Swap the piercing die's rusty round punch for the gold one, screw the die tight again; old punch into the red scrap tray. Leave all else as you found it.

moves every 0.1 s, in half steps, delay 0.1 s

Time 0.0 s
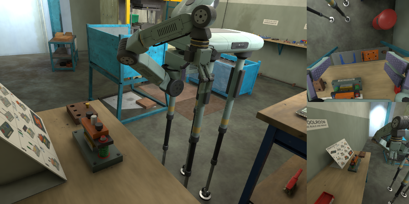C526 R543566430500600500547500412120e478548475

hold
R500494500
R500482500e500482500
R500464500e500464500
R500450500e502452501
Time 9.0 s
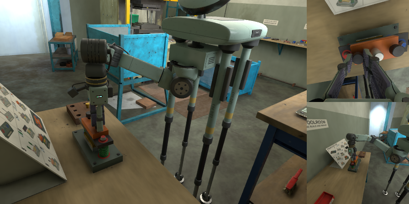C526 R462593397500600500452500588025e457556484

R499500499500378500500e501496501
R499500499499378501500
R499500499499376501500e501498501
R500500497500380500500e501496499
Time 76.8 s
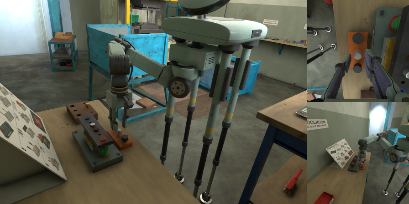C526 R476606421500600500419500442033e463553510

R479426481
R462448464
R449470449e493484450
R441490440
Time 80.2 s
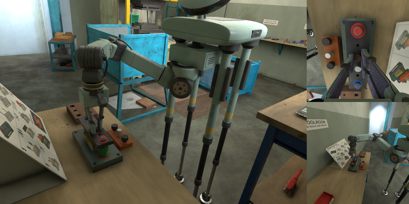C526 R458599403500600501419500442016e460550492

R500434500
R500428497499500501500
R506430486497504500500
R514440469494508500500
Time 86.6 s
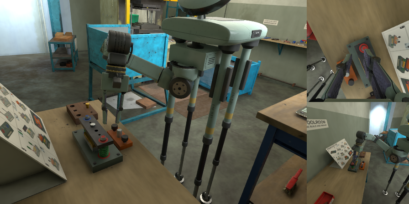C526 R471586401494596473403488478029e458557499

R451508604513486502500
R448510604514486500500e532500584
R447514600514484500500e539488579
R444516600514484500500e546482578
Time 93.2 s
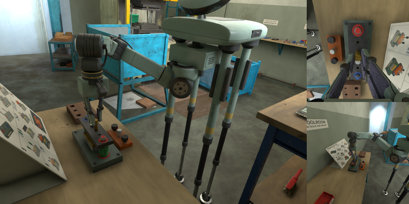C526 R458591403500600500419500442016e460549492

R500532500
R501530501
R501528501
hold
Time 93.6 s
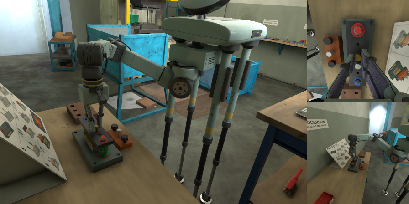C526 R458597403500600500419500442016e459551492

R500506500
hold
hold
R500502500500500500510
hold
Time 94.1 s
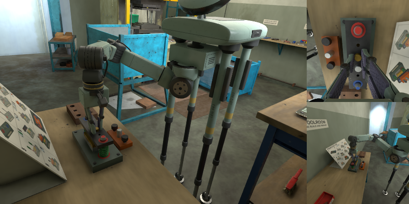C526 R458599403500600500419500442016e459552493

hold
hold
R500488500
R500466500
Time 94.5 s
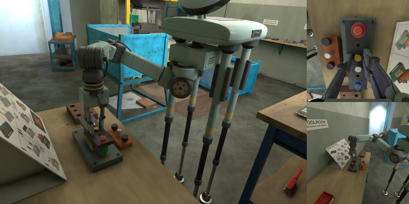C526 R458600404500600500419500442027e459553493

R507454507500500500512
R518458519
R534472534
R549488547
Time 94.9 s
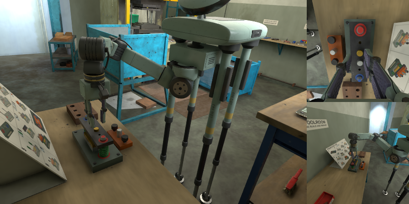C526 R459592405500600500419500442033e460549494

R558504556
R560518558
R551536548
R535554533
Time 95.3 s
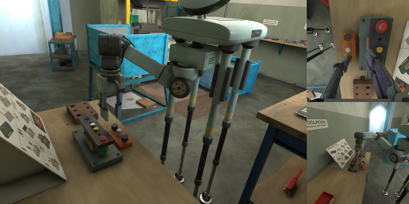C526 R471592416499600500419499442039e463548505

R520562517
R508556509
R503538503
R499516501
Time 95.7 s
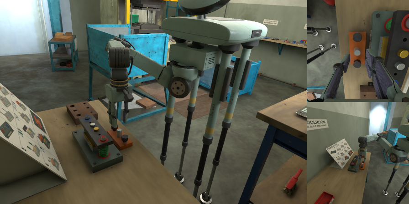C526 R476603421500600500419500442039e462553510

R500504500
hold
hold
R500516500500500500496
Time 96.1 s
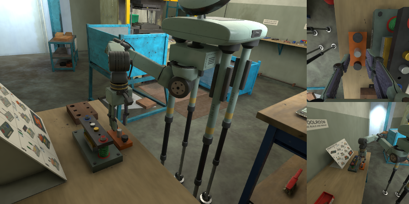C526 R476606421500600500419500442039e462554510

R501532501
R500540503
R499538501
R500534500
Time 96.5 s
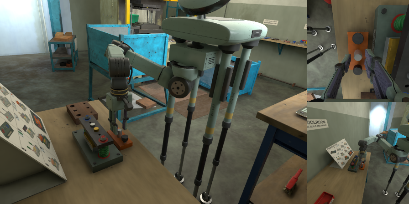C526 R476612421500600500419500442035e461556510

R500528500
R500516500
R500506500
hold
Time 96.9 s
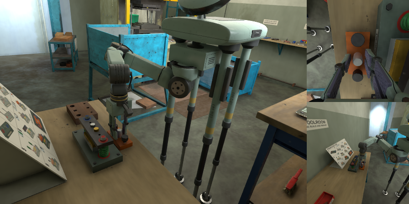C526 R476617421500600500419500442035e461559510

R500500500500500500477
hold
hold
hold
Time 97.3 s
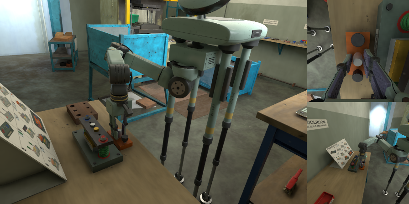C526 R476617421500600500419500442024e461559510

hold
hold
hold
hold
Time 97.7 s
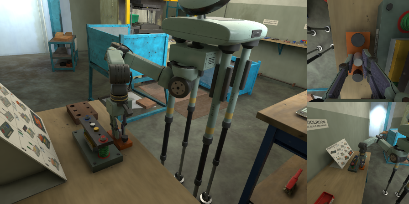C526 R476617421500600500419500442021e461559510

hold
hold
R500480500
R500460500
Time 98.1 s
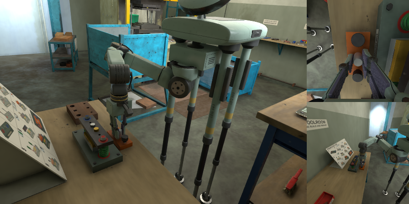C526 R476617421500600500418500442021e461559510

R500430500
R500412500
R500394500
R499394499
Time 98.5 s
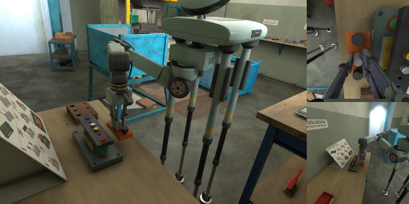C526 R476603421500600500419500442021e462554510

R489406491
R476430481
R456456467
R442482459
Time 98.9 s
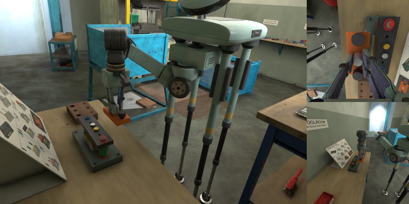C526 R472587419500600500419501442021e464547507

R438498454
R439502456
R448502461
R459500470
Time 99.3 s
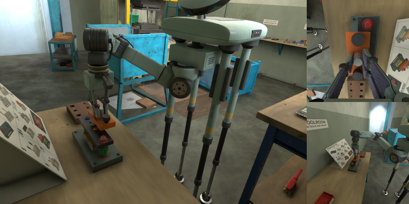C526 R459587409501600501419501442021e462548498

R479498484
R493494496
hold
hold
R501492501
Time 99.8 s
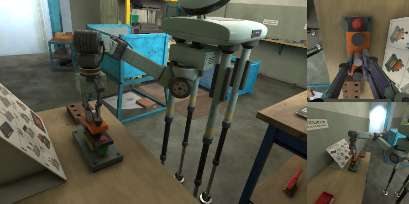C526 R455588406500600500419500442021e460549494

hold
hold
R503490503
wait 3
R501500499
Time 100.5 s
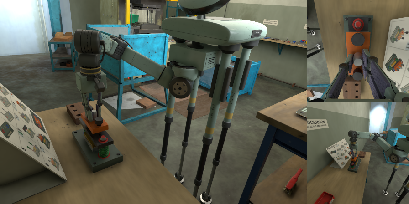C526 R455588407500600500419500442021e460549494

R501506499
R501510501
R501510501
R501510501
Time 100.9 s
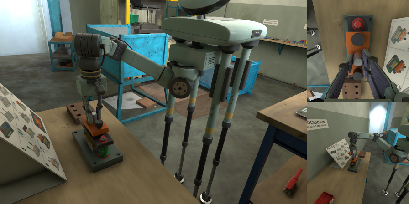C526 R456591406500600500419500442021e460550494

R500508500
R500502500
hold
hold
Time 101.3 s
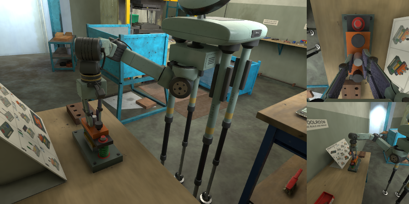C526 R455594406500600500419500442021e460551495

R501502501500500500512
hold
hold
R500502500
hold
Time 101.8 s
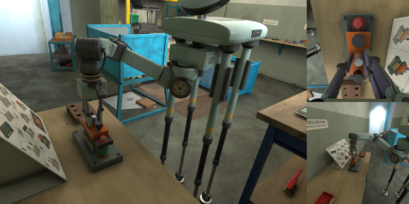C526 R456594407500600500419500442032e460551495

hold
R500488500
R500466500
R503454497500474500500
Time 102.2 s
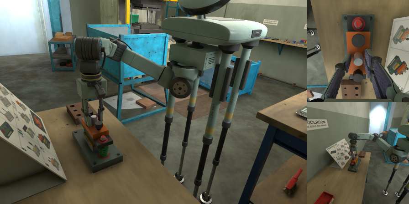C526 R456592406500600500419500442033e460551495

R507456490500430500500
R514472477500396500500
R524486465500384500500
R529502461500380500500e495504460
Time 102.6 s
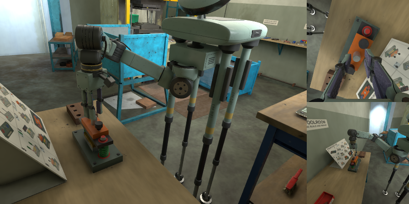C526 R458584403500600500460500408033e459551490

R523512466500382500500e499500470
R516520479500382500500e497506483
R506526492500382500500e494516494
R500528497500380500500e496510504
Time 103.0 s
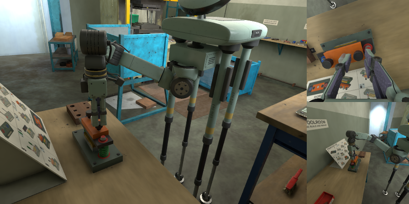C526 R462587397500600500543500410033e458553483

R500522500500382500500e497508506
R500514500500406500486e497510503
R500506500500452500500
hold
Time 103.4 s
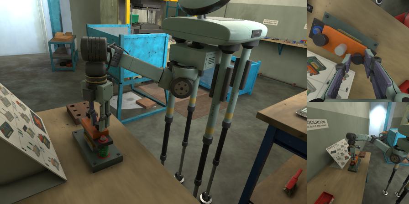C526 R462591397500600500592500461029e457555484

hold
hold
hold
R501500499499526499500
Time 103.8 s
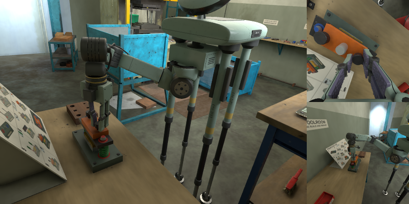C526 R462592398500600500593500462025e457556484

R501500499500572500500
R501500499500608500500
R501500499500620500500
R501500499499624501500
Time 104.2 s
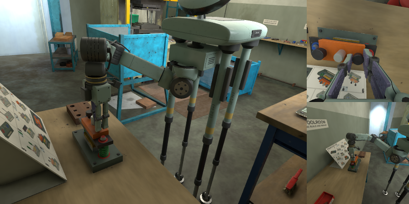C526 R462592397500600501560500420025e458552485

R501500499499622501500e511474509
R500500500500620500500e507484504
R500500500499620499500e499502501
R500500500500622500500e503496503
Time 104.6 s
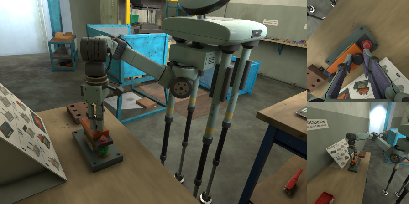C526 R462592397500600500476500403025e461546486

R500500500500620500500e500502500
R500500500500622500500e500500503
R501500501500620500500e497506500
R501500501500622500500e501496501
